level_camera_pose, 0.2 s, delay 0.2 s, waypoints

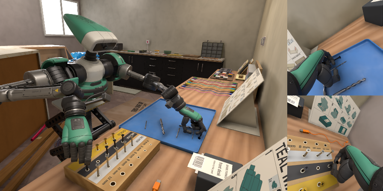R -156 356 421, 2 99 -10, 41 -10 -90, 0, tips 18 36 106, 19 53 108, 6 44 68, -10 42 60, -21 41 54. L 246 424 710, 12 99 -11, -92 16 35, 6, tips 17 -32 106, 18 -63 108, 6 -43 74, -10 -40 66, -22 -39 59. Base. Camera 426, 1 32 95, 100 -4 0
R461589355502599490541490410000t500500500i500500500m500500500r500500500l500500500 L562606428512599489408516535006t500500500i500500500m500500500r500500500l500500500 B500500500

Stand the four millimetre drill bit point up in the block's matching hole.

R461594355502599490541490410000t500503499i501498498r500500499l501500501 L562607428513599489407516533001t500496501i501509500m500499500r499500500l500500499 B500499500
